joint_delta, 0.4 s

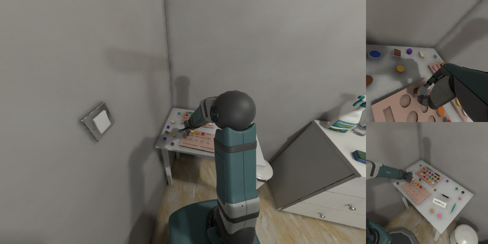R joints -3 24 118 1 0, 592 41 43, 0 0 -100, 100 5 0, 11, tips 15 29 124, 15 65 125, 7 45 63. Torso joints 530. Base. Camera 22 160 687, 72 -11 -68, -15 -99 0

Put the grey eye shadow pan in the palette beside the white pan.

R495504500491500489t501509498i502491498m500500500 B500500500
